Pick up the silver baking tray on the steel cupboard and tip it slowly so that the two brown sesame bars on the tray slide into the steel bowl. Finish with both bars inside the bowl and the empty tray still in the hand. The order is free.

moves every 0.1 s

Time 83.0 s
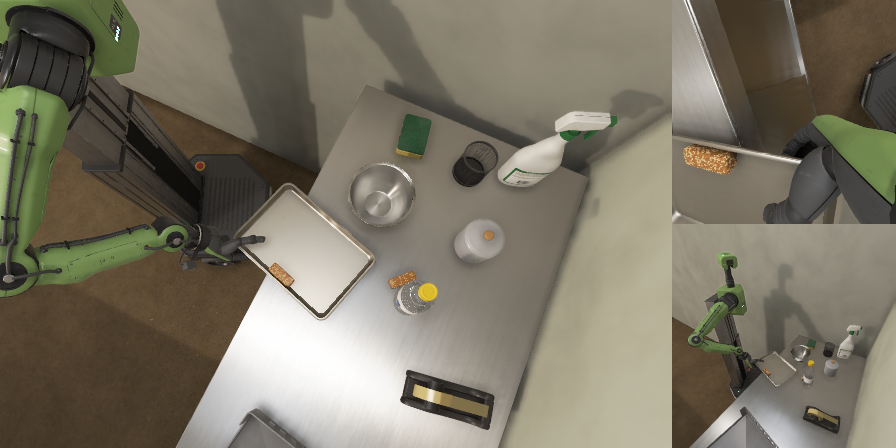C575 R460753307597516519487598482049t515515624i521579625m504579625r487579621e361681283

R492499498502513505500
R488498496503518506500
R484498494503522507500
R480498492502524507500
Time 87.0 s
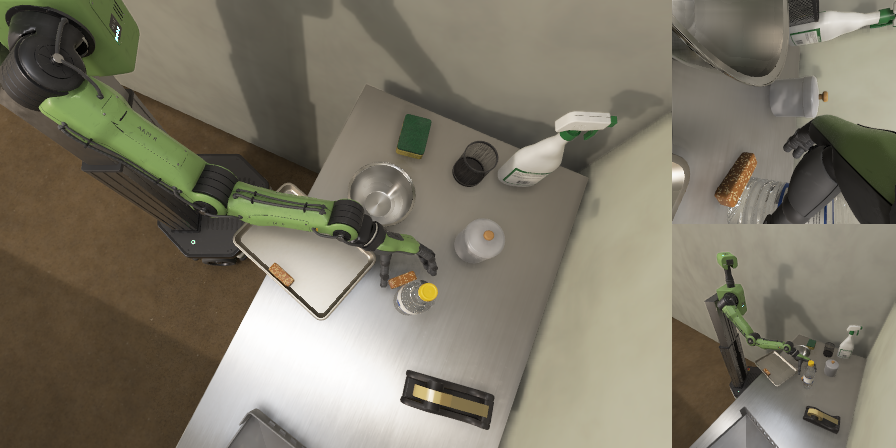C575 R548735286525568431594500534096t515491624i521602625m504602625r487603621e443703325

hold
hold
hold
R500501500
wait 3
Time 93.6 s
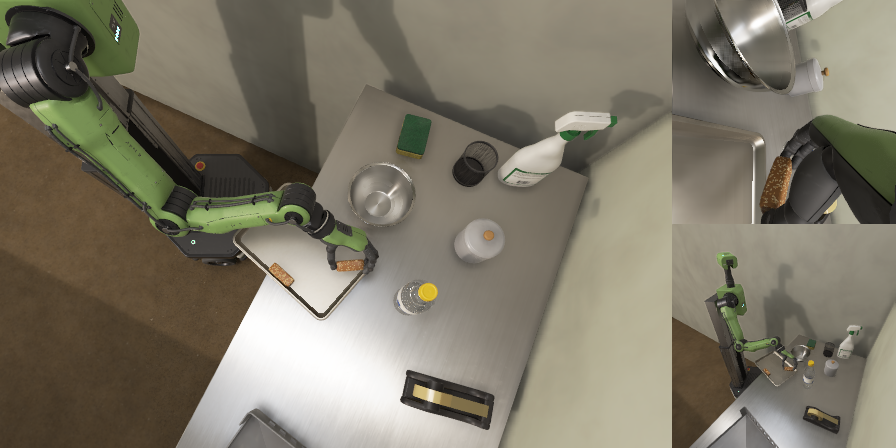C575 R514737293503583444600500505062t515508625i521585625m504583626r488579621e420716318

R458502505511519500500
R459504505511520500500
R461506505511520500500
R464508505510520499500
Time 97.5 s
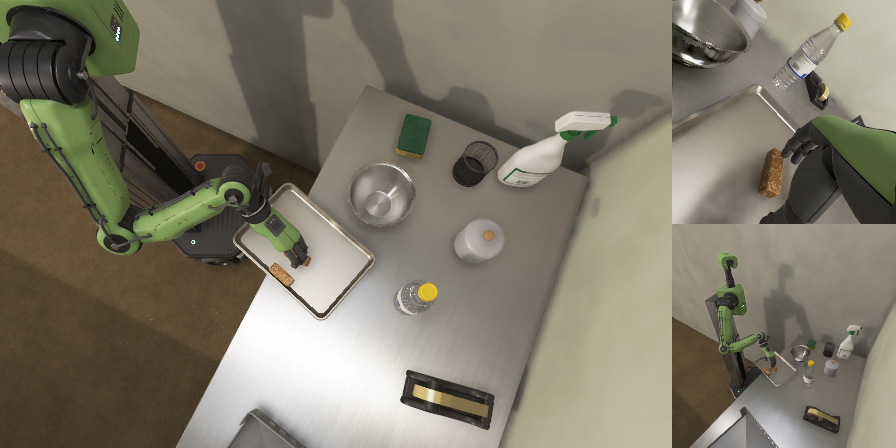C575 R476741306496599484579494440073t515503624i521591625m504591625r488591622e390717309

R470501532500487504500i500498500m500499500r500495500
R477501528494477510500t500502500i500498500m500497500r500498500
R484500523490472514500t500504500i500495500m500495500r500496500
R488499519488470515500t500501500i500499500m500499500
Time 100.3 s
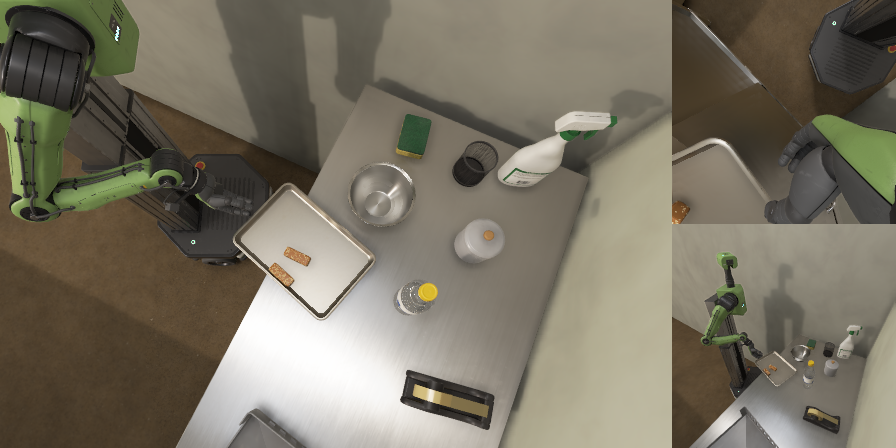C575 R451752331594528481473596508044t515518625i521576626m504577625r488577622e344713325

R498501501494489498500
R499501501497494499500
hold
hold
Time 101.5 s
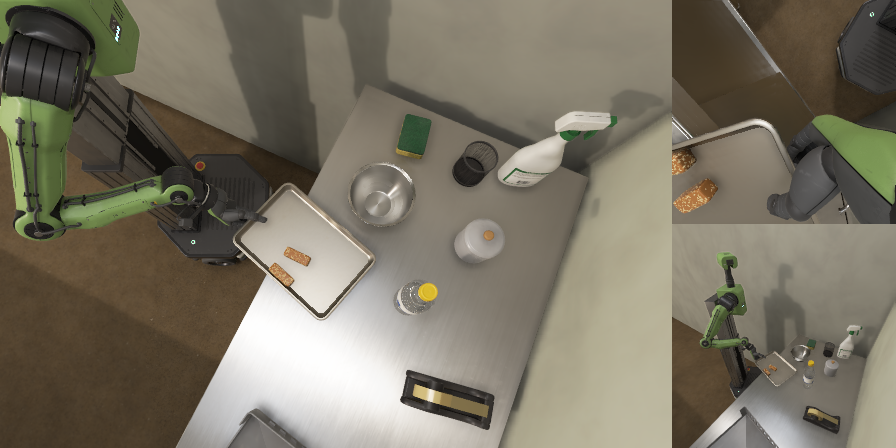C575 R461753322597519483481598500027t515525625i521566626m504568625r488567622e350712315

R515501487499502497500t500505500i500494500m500495500r500494500
R514501489t500505500i500494500m500495500r500494500
R512501490499502498500t500505500i500494500m500495500r500494500
R509501492t500505500i500494500m500495500r500494500
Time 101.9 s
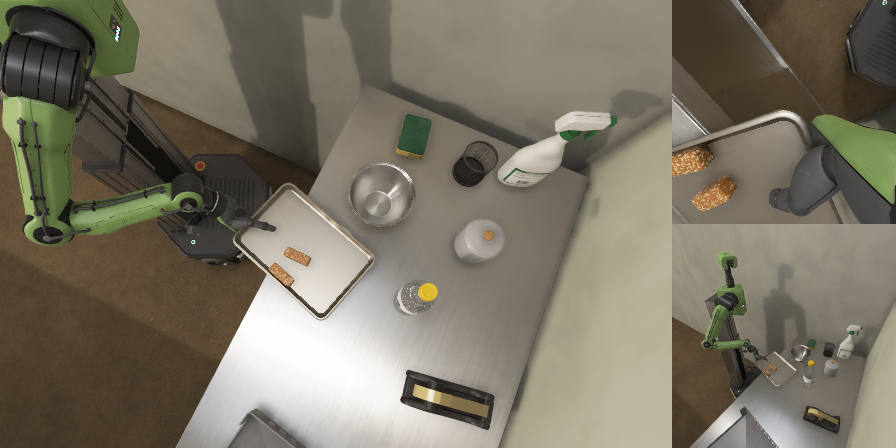C575 R466753317597516481484599499015t515531625i521560626m504562625r488560622e355713313

R508501493500501498500t500505500i500494500m500495500r500494500
R507500494500501498500t500505500i500493500m500495500r500494499
R506500495t500505500i500498499m500495500r500494499
Rt500506500m500495500r500499499
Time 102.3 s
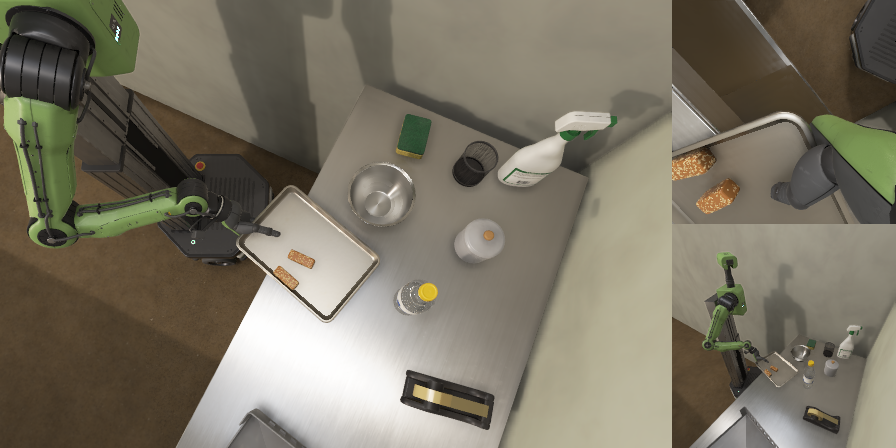C575 R469753314597514480486599499003t516537625i521555626m504555626r487554622e357713312

R501499500t499506500m500494500
Rt500508497i499492498m500498499r500498499
Rt503523489i498482493m500493495r501495498
Rt505537478i498474488m501488492r501493497
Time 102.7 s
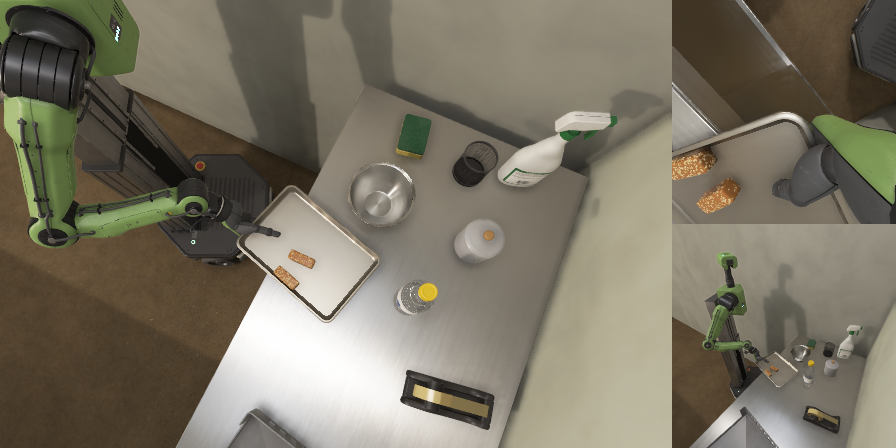C575 R469753314597514480486599499000t515541624i518554626m504554625r488554621e358713311

Rt507541474i499472485m501487492r501493497
Rm501487493
Rt506539475
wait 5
R499499501
hold
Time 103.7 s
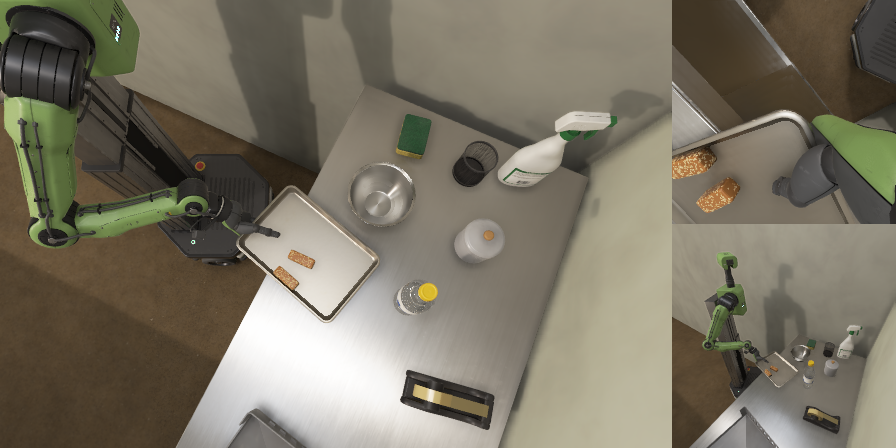C575 R469753314597514480486599499000t516542624i521554626m505554625r488554621e358713311

hold
hold
R499496497499498499500
R498491494498496498500
R499488493497496498500
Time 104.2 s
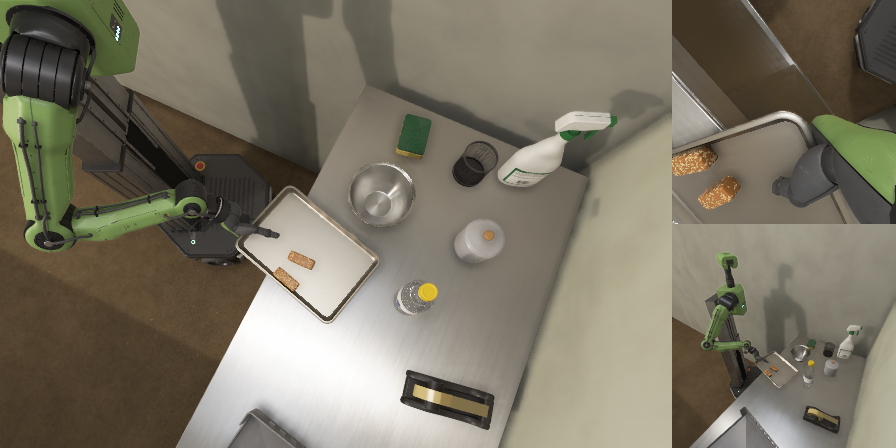C575 R469751313598512482487599497000t516542624i521554626m505554625r488553621e357710308

R502486492497497498500
R505484492497497498500
R507483493496497498500
R509481494496498498500
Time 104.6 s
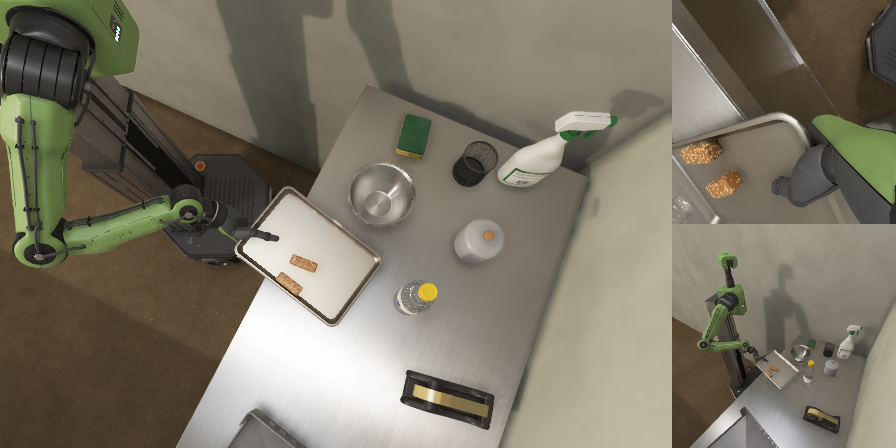C575 R470745310599510486489599491000t517542624i521555626m505553625r488550620e359703299

R510479494496499498500t503539476i497470484r500498500
R511477495496500497500
R512476495497501496500t502538476i497469483r500499500
R514475496498502495500r500498499
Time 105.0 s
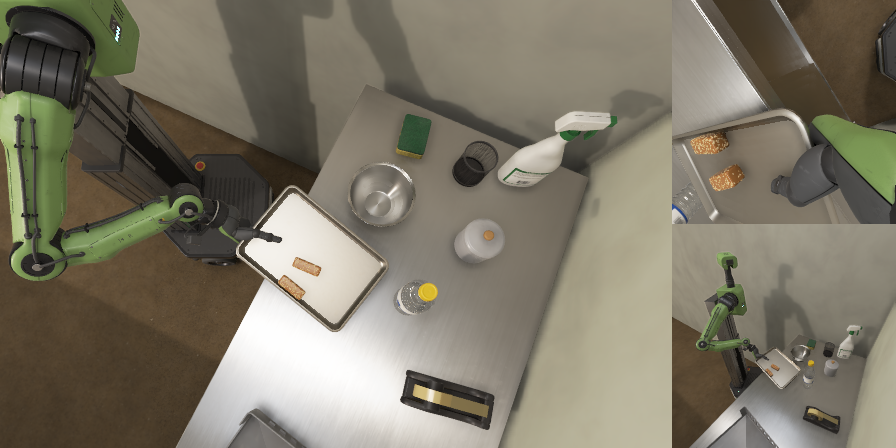C575 R473736307599507486491599487000t518542624i521555626m505552624r488548620e364697291

R516476499498503494500
R517478506499499493500e509509504
R516481513499495492500
R514484517498493493500e501514516
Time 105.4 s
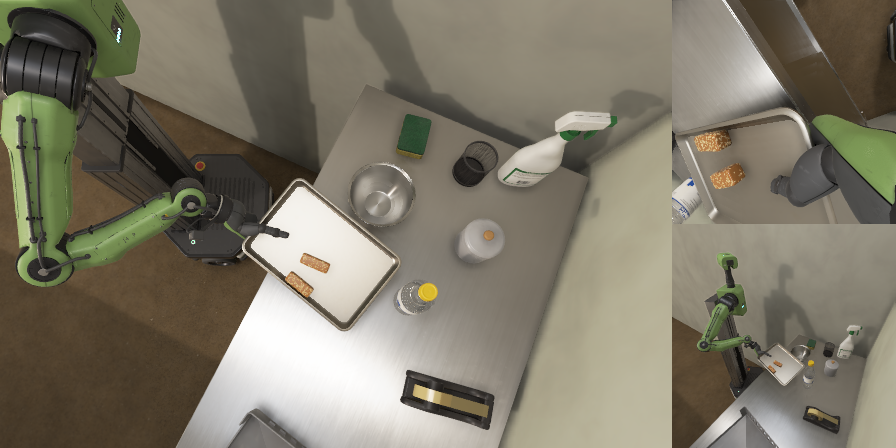C575 R479727309599500488499599487000t519542624i521555626m505551624r488546619e368697289

R510488517497494494500
R508490514496495496500t500538477m499491495r500499500e499515518
R505495510496497498500
hold
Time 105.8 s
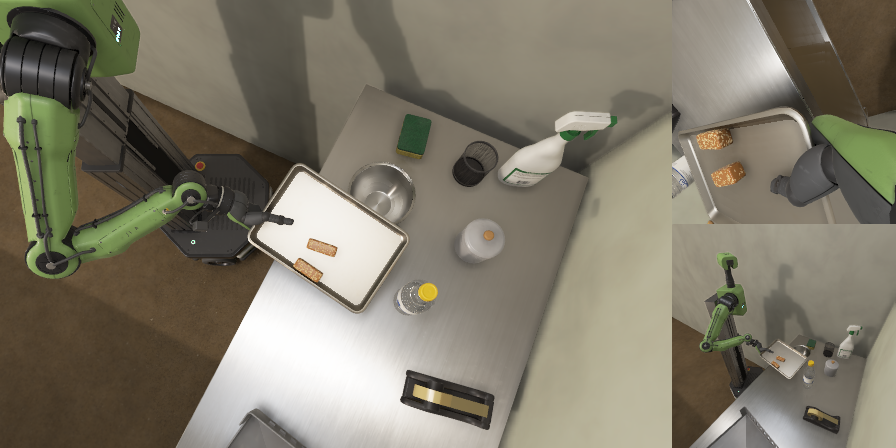C575 R481724315600496495503599483000t519542624i521556626m504550624r488546619e367703295

R503499502t500538476i497468482m502493496r501499500
R503498501499500498500
hold
hold
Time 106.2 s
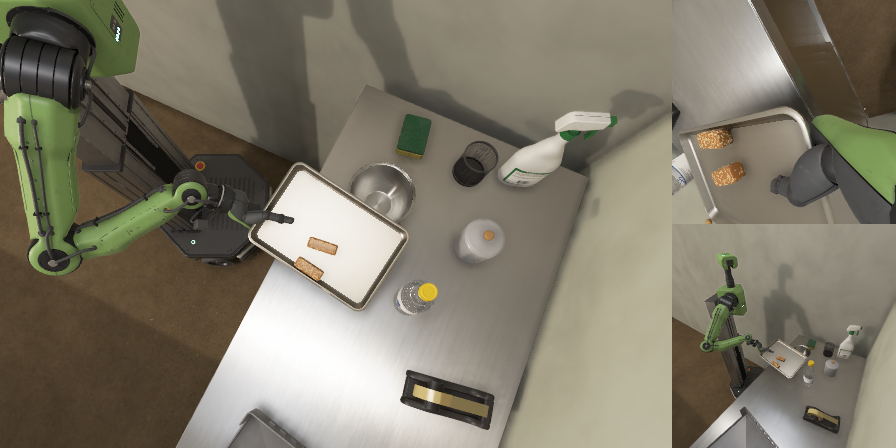C575 R481725316600496496503598482000t519542624i521556626m505550624r489545619e367704296

R506496504500500497500t499538476
R510495509500500496500
R514494515500500495500
R516494519500500495500
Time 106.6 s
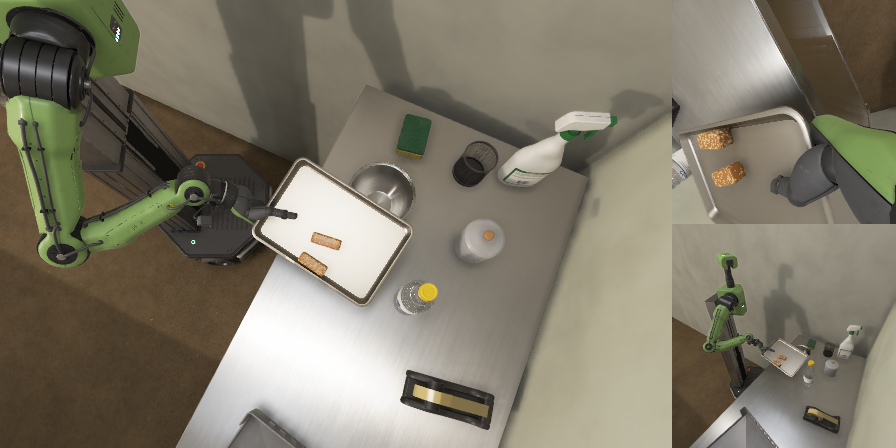C575 R484724319600493496507598483000t519542624i521556626m505550624r489545619e368710303

R519492523501500494500t498538477
R520491525502499494500
R521489526502498493500
R522489525503498492500
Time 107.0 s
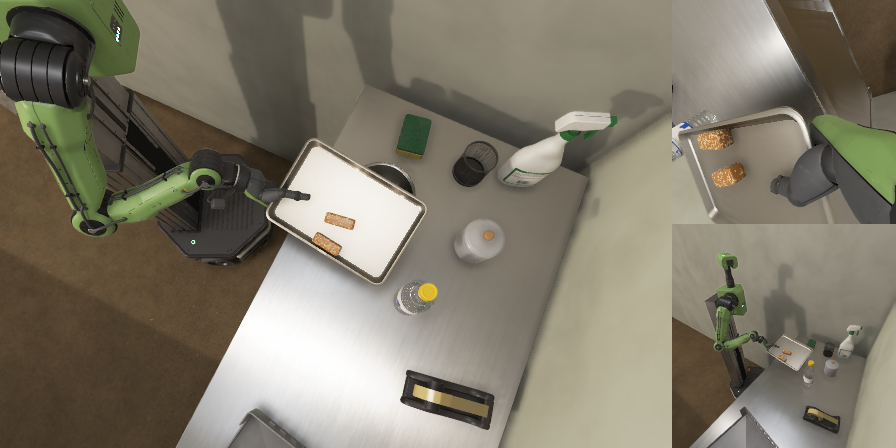C575 R491721330599486497514598487000t519542624i521556626m505550624r489545619e374724322

R523489523505499492500t497538477i497467482m500494497
R524490520506500493500
R524491517507501493500
R523492514507501493500
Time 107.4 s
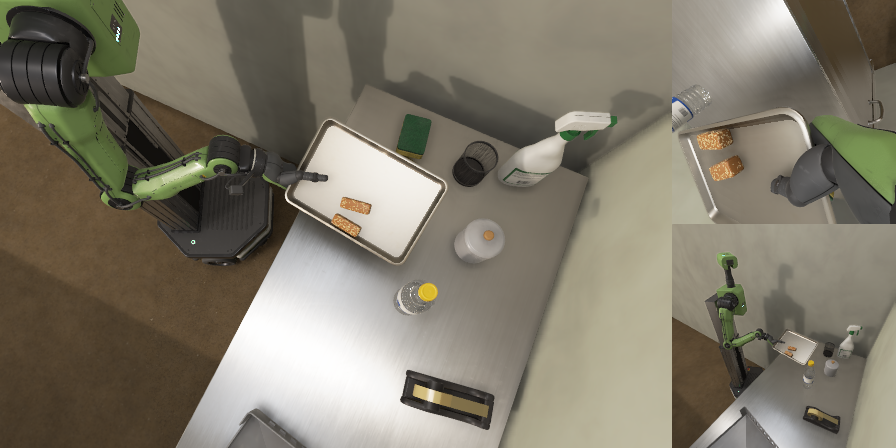C575 R502717339597477495523597497000t518542624i521556627m504550624r489545619e383730339

R521494512507501494500
R519494511506501494500t496538477i497467481r500499499
R518494512506500494500
R517494513506500493500
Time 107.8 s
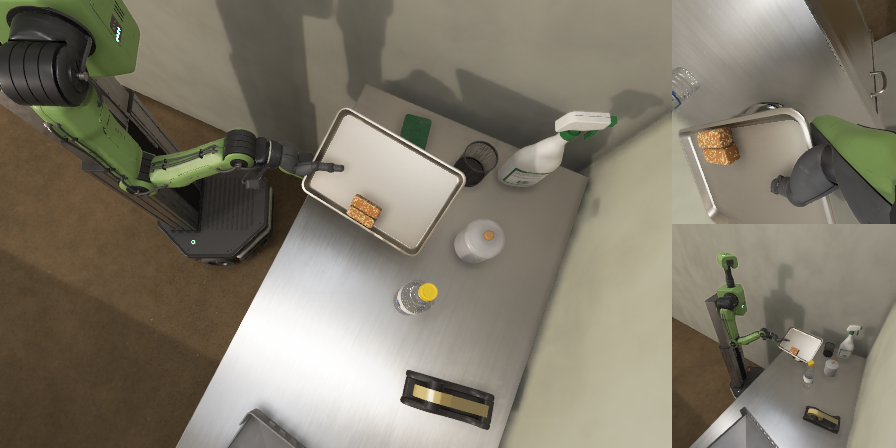C575 R511714344595470491530595506000t518542624i521555626m504550624r489545619e391732348

R515495513505500493500
R513496512505500494500
R512495512505500494500t495538476m500495497
R511495513505500494500
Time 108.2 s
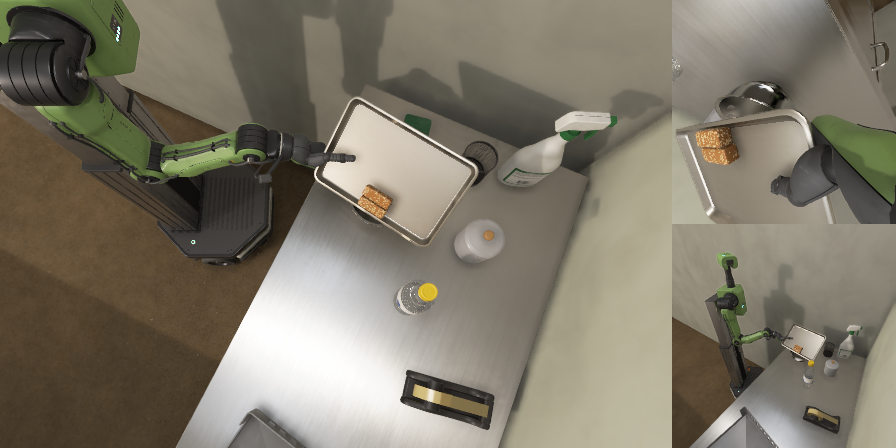C575 R516713349593464489537592514000t518542624i521555626m504550624r489545619e396732355

R511496514505500494500
R510496515505500494500
R509496515505500494500
R508496515505500494500t495538477
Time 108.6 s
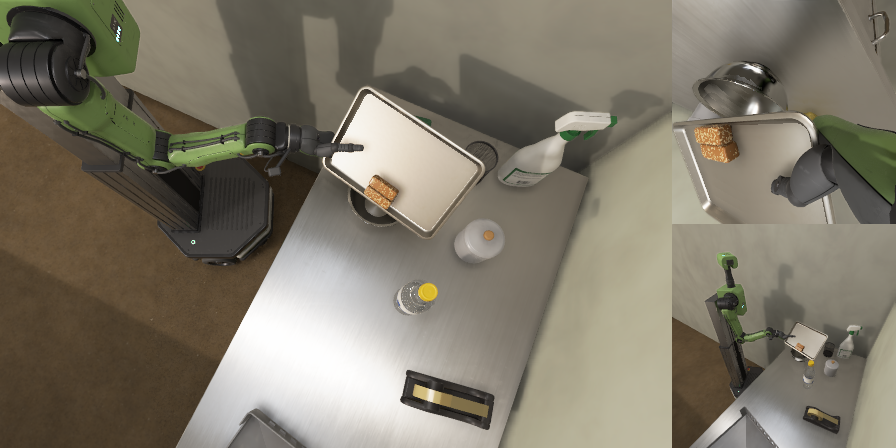C575 R521711355589458485545587523000t517541624i521555626m504551624r489546619e399731362

R508496514505500494500
R507497513504500494500
R505497511503500495500
R503498509503500497500
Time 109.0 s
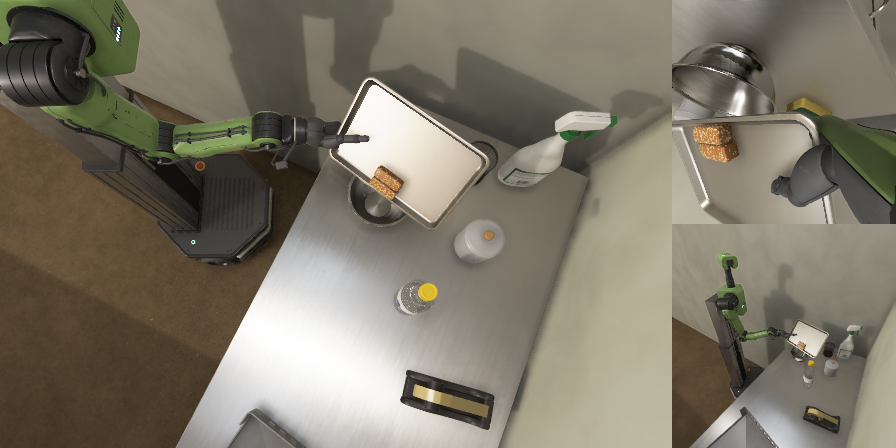C575 R524710361586453481551581529000t517541624i521555626m504551624r489546619e401730368

R502497505
R501498502
hold
hold
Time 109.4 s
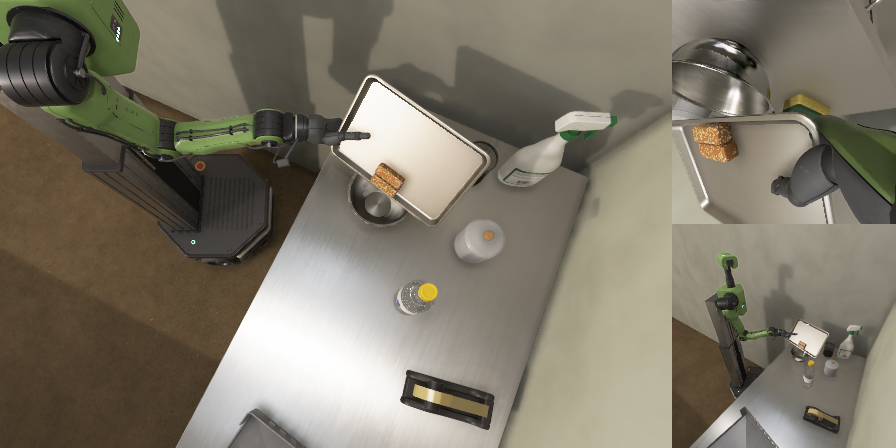C575 R525710362586453480551580530000t517541624i521555626m504551624r489546619e401730369

R501498502501500497500
R502498504503501495500
R504499505504501494500
R506500505504501494500t494538477i497467481m501495498r500497499
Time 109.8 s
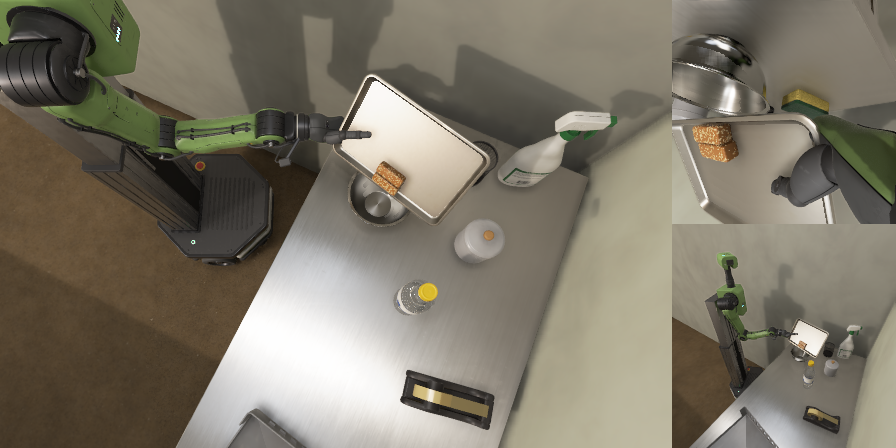C575 R526710363583450478555576534000t517541624i521555626m504551624r489546619e402730370

R507500504503500495500
R505499502502500496500
R503498501502500497500r501496498
R501499501501500498500
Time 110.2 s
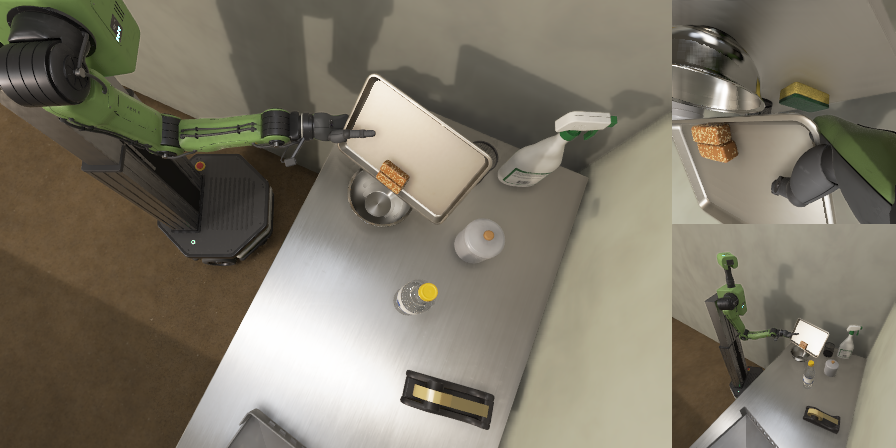C575 R528710363581447474559572537000t517541624i521555626m504551625r488545619e403729371

R499498500501500498500
R499497500501500497500
hold
hold
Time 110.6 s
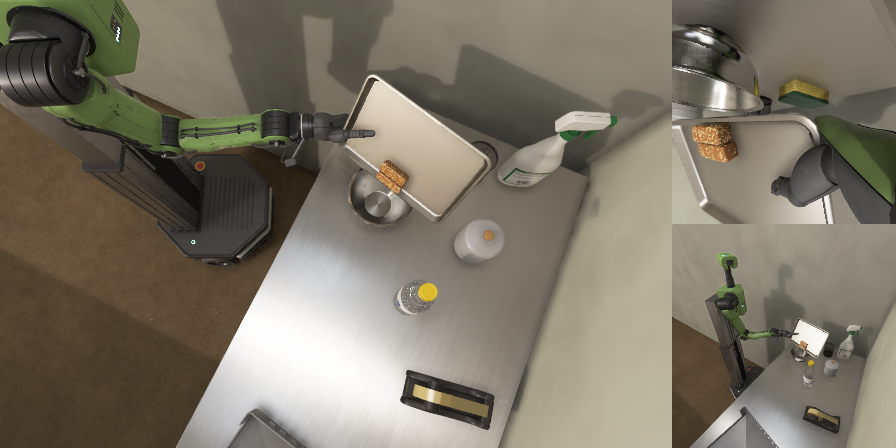C575 R528710363580446473560570539000t517541624i521555626m504551625r489545619e403729371

hold
R499498498501500497500
R497497496503501496500
R496497495504501495500
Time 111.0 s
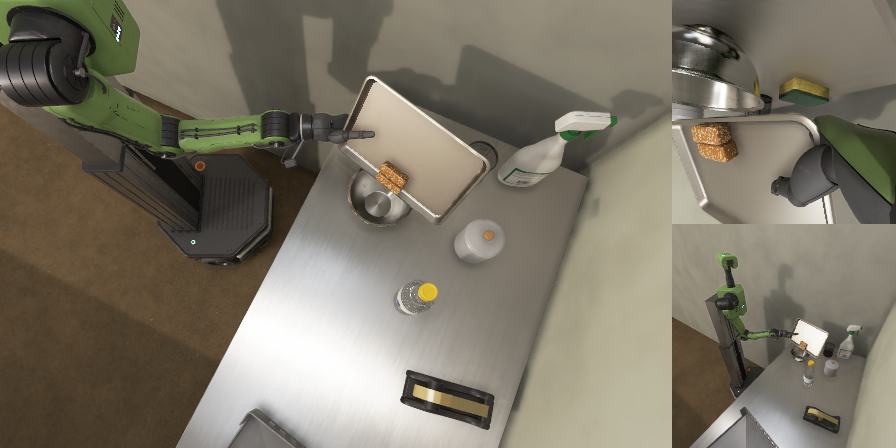C575 R527709362578445471562567540000t517541624i521555626m504551625r489545619e403729371

R497496496504501495500t494538476m500496498
R498496497504500495500
R499497498504500495500
R500497499504500496500
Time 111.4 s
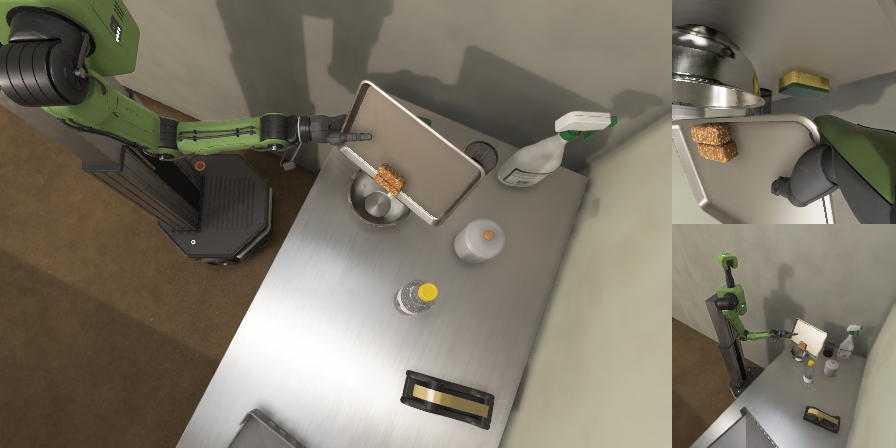C575 R526708361575443466566560544000t517541624i521555626m504551625r489545619e402730370

R500497499504500496500
R500497499504500496500
R500498499503500496500
R500497499503500496500
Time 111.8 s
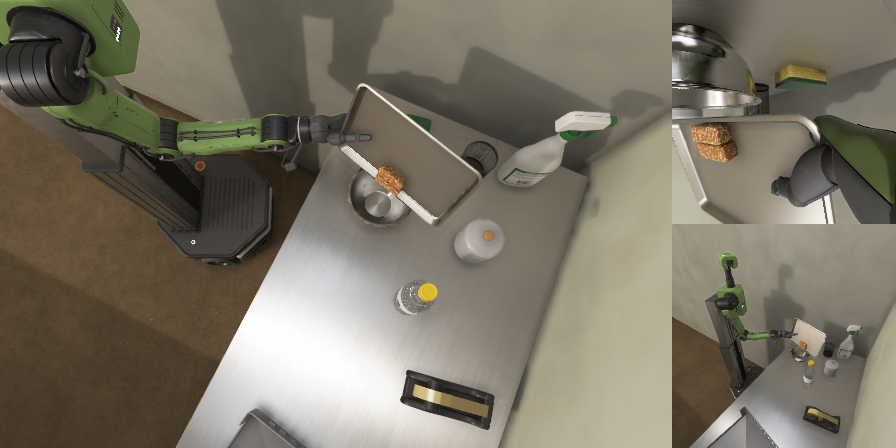C575 R526708360572442462569554548000t517541624i521555626m504551625r489545619e402730370

R499497500503500496500
R499497500503500496500
R499497499502500496500
R500497499502500496500m501496498r501495497
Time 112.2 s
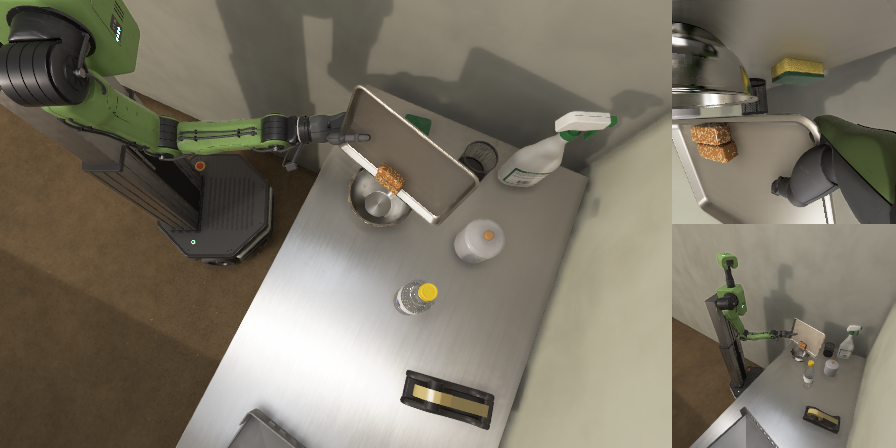C575 R525707360570441459571548551000t517541624i521555626m504551625r489545619e401730370

R500498499502500496500
R500497499503500496500
R499497499503500496500
R499497499502500496500
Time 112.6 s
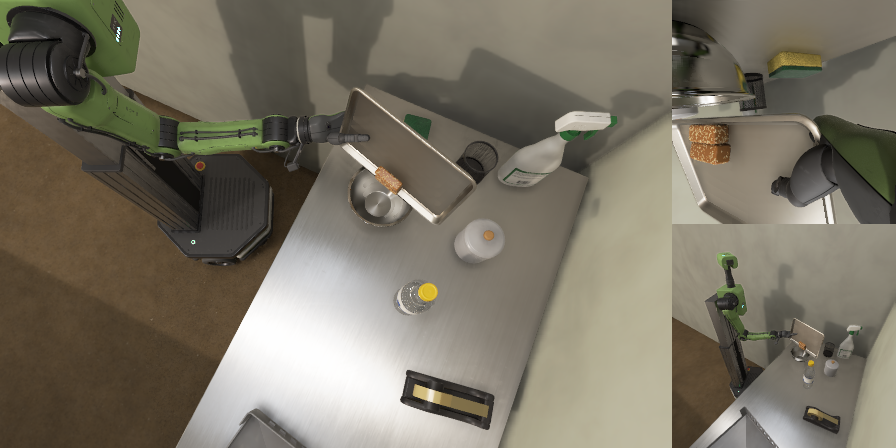C575 R525707360567440457573543554000t517541624i521555626m504551625r489545619e401730370

R499497498502500496500
R499497498502499496500
R500498498502499496500m500497499
R500499499
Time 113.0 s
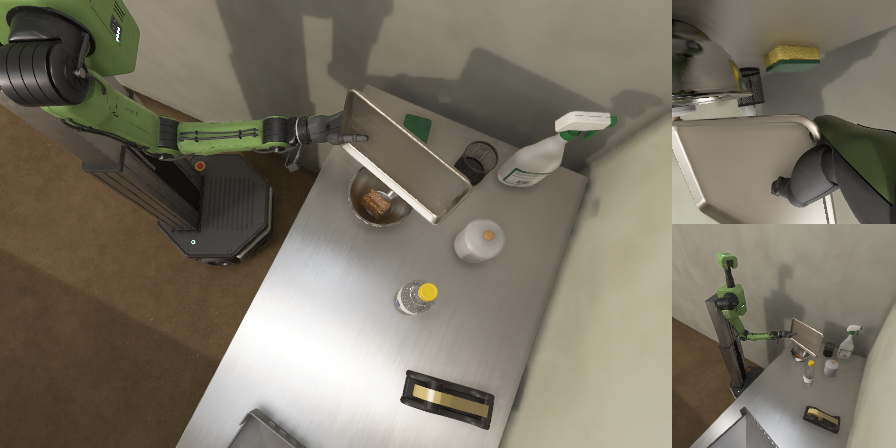C575 R524706359564439454575536556000t517541624i521554626m504551625r489545619e401730370

hold
hold
R500499499500500499500
R500498499499500500500
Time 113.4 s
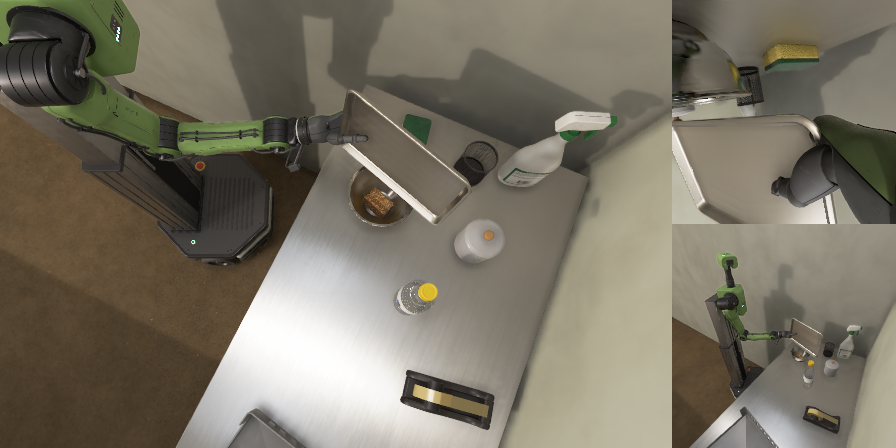C575 R524706359564439453575536556000t517541624i521554626m504551625r489546619e401730370

R501496499496500502500
R501493498493501505500
R501492498490501507500
R500491498489500509500
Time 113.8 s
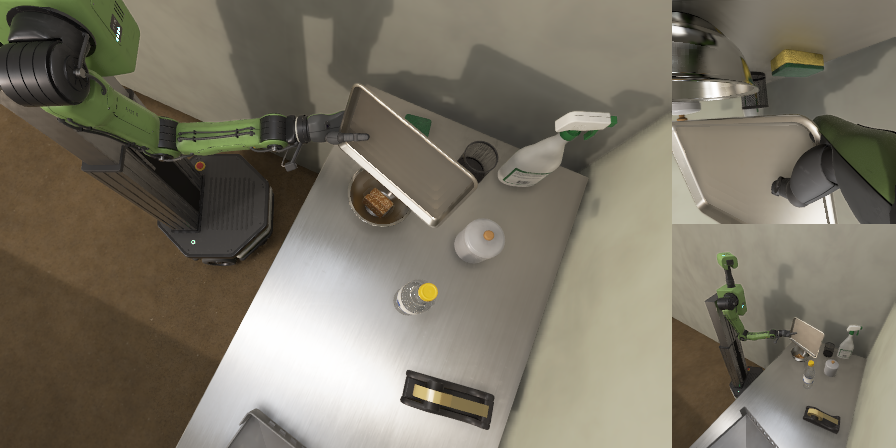C575 R524704359570441459571548551000t517541624i521554626m504551625r489546619e401730369

R500491499489500510500
R499491500489500509500
R498492501488499509500
R497493501488499509500
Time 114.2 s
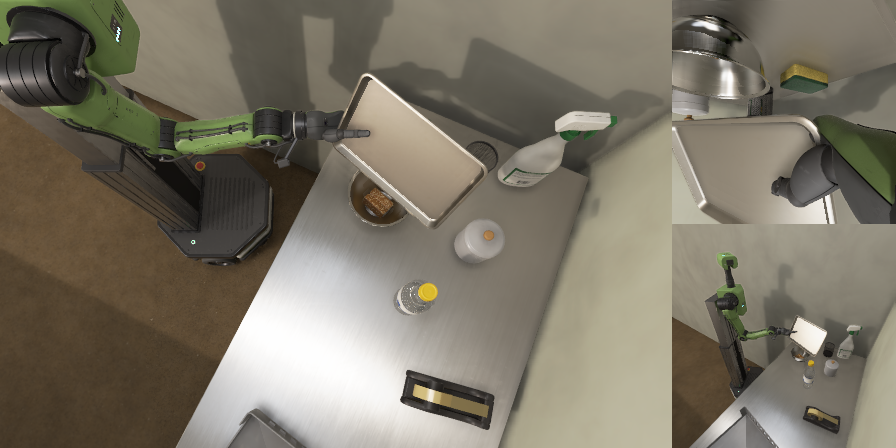C575 R524701359579447469561567542000t517541624i521555626m504551625r489546619e402730369

R496493501489499509500
R495494501489498508500
R496495502491498506500
R496496502493499504500
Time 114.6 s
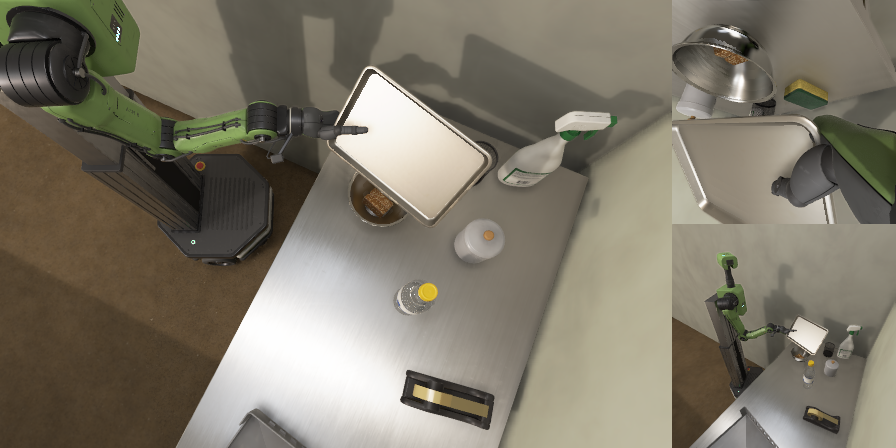C575 R523700360586454478551579534000t517541624i521555626m504551625r489546619e403730369

R498497501496499502500
hold
R500499500
hold
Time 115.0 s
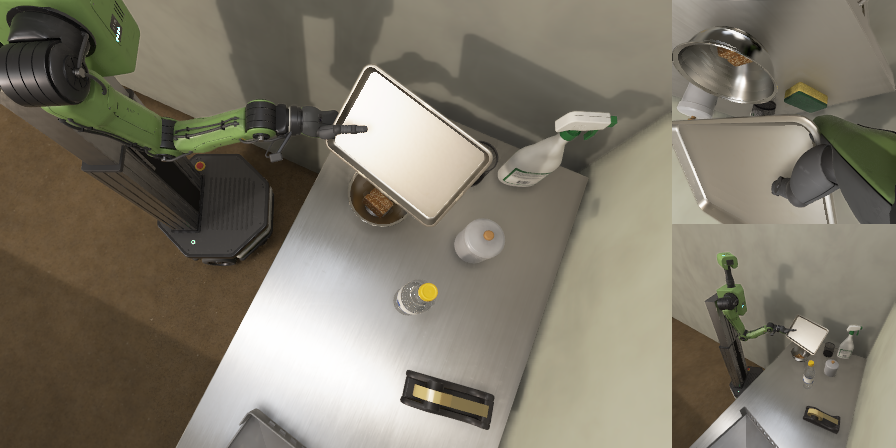C575 R522699360587455479550580533000t517541624i521555626m504551625r489546619e403730369

hold
hold
hold
hold
